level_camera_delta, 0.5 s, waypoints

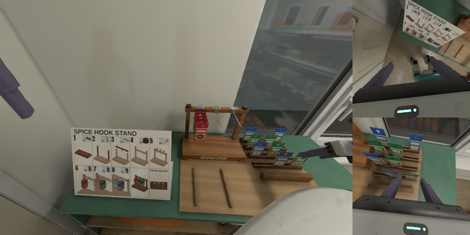R 604 459 350, 3 87 49, 100 0 -5, 67. L -303 106 135, 0 100 0, 87 0 50, 128. Base. Head -30 36. Camera 1385, 0 59 81, 100 0 0

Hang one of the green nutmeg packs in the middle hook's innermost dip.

R501547525 L500500500 B500500500 E501500
